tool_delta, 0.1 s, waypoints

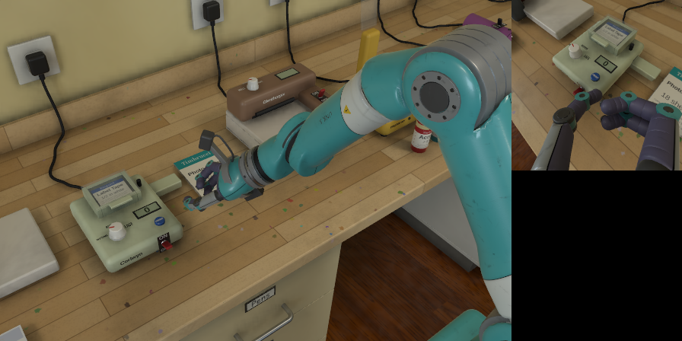R -105 601 606, -78 61 15, 18 0 98, 0, tips 0 -1 122, 10 10 91, -10 10 91. Camera 702, 0 66 75, 100 0 0

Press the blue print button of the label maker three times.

R490505504496496504500t500500499i500500500m500499500
